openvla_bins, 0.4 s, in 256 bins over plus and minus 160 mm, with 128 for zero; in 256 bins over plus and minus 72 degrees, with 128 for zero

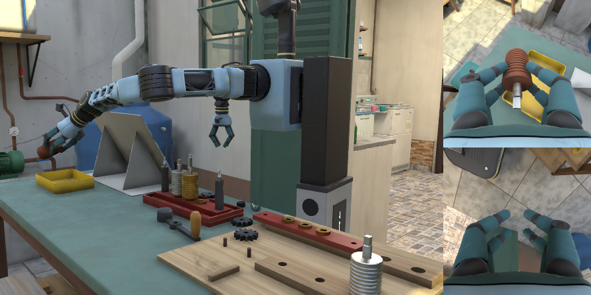R 1 -16 1813, 0 99 15, -97 -4 24, 20, tips 19 -18 131, 19 18 131, -19 18 131, -19 -18 131. L -565 -3 1386, -70 62 35, 34 -15 93, 27, tips 19 21 130, 19 -22 130, -19 -22 130, -19 22 130. Base. Camera 363, 0 -99 -15

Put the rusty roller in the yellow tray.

128 128 128 128 128 128 45 128 128 128 128 128 128 128 128 128 128 128 128 133 160 163 128 129 128 27 128 128 128 128 128 128 128 128 128 128 128 128 128 128 128
